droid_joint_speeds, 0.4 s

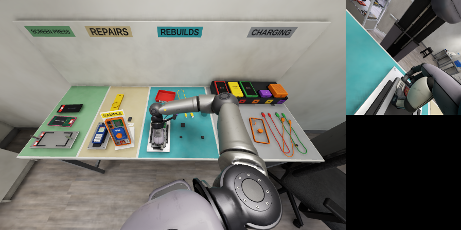R joints 83 37 73 97 120 80 77, 354 -57 22, -5 -5 -100, -92 38 3, 10, tips 15 23 91, 15 55 92, 6 37 55, -8 35 48. Torso joints 804. Base. Head -21 55. Camera 118 -27 626, 54 -20 -82, -35 -94 0

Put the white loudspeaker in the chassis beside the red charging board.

[0.00, 0.00, 0.00, 0.00, 0.00, 0.00, 0.00, 0.90, -0.002, -0.004, 0.003, -0.001, 0.004, 0.002, 0.000, 0.000, 0.000, 0.000, 0.000, 0.000, 0.000, 0.000, 0.000, 0.000, 0.00, 0.00]
